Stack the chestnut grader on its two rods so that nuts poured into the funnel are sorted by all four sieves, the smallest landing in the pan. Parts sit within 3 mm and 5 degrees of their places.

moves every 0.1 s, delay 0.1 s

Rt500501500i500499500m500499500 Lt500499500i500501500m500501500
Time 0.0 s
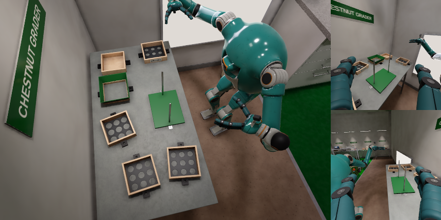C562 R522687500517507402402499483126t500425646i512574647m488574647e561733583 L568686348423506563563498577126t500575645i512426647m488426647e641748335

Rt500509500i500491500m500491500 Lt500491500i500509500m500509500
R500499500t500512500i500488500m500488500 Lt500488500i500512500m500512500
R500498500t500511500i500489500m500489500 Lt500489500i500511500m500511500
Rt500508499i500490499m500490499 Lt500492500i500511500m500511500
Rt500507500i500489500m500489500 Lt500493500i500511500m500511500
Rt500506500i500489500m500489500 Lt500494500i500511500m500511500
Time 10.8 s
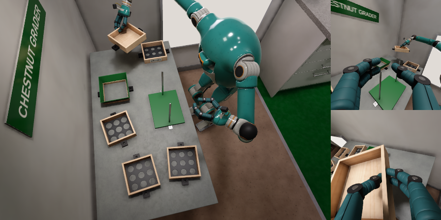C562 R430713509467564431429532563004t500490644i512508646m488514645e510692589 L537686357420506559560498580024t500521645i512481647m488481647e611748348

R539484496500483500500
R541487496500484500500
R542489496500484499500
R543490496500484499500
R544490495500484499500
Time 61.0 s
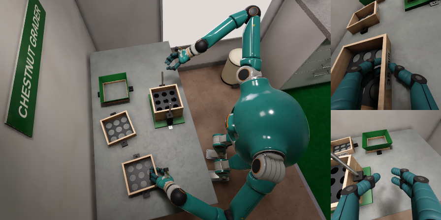C562 R506731449423564497496501600023t500479645i512520647m488520647e615667480 L486769300452562562587540528012t500515646i512486647m488487647e578765241

Li500500499m500505500
L500500500499500499500m500506500
Lt500494498i500507498m500504498e498502503
L500500500500500500500t500482492i500516494m500511494
Lt500472485i500524489m500519489
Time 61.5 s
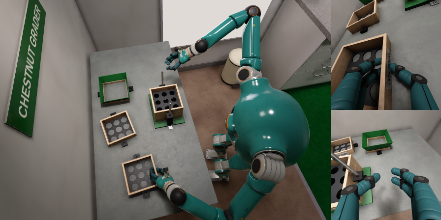C562 R506731449423564497496501600023t500479645i512520647m488520647e615667480 L486769300452563561588540528009t500516646i512487647m488494647e577765241

Lt500471483i500525487m500521488
Li500525487
L500498500
L500490500
L500480500i500526487
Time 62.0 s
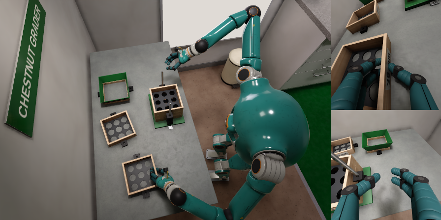C562 R506731449423564497496501600023t500479645i512520647m488520647e615667480 L486769300452563561588539528004t500512644i512488646m488495646e577766241

L500473500
L500470500
L500474500
L500482500t500474486i500528486m500522487
L500490500
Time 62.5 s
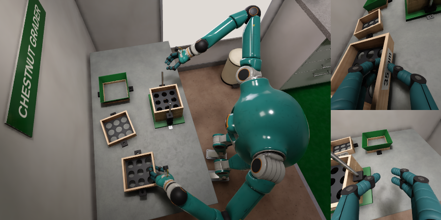C562 R506731449423564497496501600023t500479645i512520647m488520647e615667480 L486756300452563561588539528004t500512644i512488647m488494646e572760239

hold
hold
L500500500500500502500
hold
hold
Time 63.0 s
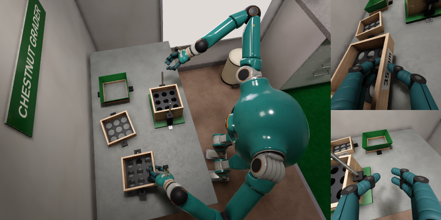C562 R506731449423564497496501600023t500479645i512520647m488520647e615667480 L486754300452563561588540528004t500512644i512488647m488494646e571759238

L502492506e495500503
L505484514e490498505
L508475522500499502500t500475486i500528484e485495506
L510469528e480491507
L510466531499500502500e475488509
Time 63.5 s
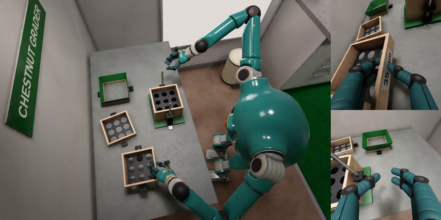C562 R506731449423564497496501600023t500479645i512520647m488520647e615667479 L488748305451562561587540528004t500512644i512488647m488494646e567758240

L511464532499500503500e471485512
L511463534e469484515
L512464534500500502500
L511463534500500502500
L511464533500500502500
